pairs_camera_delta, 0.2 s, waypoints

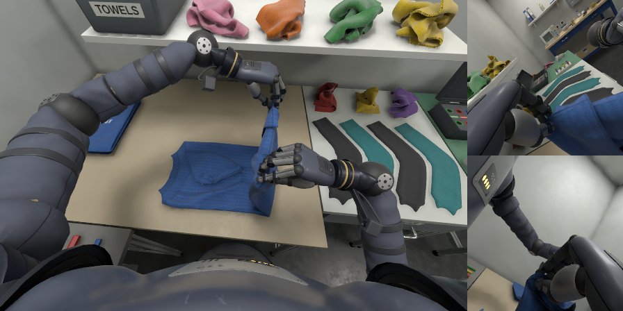R 66 48 386, -86 20 47, -50 -51 -70, 0, tips 14 38 124, 21 53 126, 2 52 126, -12 47 122, -28 49 109. L 107 -143 498, 44 52 74, -89 16 42, 1, tips 15 -39 124, 23 -55 127, 6 -55 126, -12 -47 121, -28 -49 109. Base. Head 3 57. Camera 600, 0 -54 -84

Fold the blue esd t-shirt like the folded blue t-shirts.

R: position x=-34 y=+5 z=+16 rotation rx=+0.0 ry=+1.3 rz=-0.8 thumb thumb_x=+5 thumb_y=+35 thumb_z=-18 index index_x=-2 index_y=-22 index_z=-10 middle middle_x=+3 middle_y=-11 middle_z=-6 ring ring_x=+0 ring_y=+0 ring_z=+0 little little_x=+0 little_y=+1 little_z=+0 | L: position x=-27 y=+4 z=+13 rotation rx=+0.0 ry=+0.0 rz=+0.1 grip=-1 thumb thumb_x=+4 thumb_y=-33 thumb_z=-18 index index_x=-4 index_y=+24 index_z=-11 middle middle_x=-1 middle_y=+12 middle_z=-6 ring ring_x=+0 ring_y=+0 ring_z=+0 little little_x=+0 little_y=+0 little_z=+0 | base forward=+0 left=+0 turn_left=+0.0
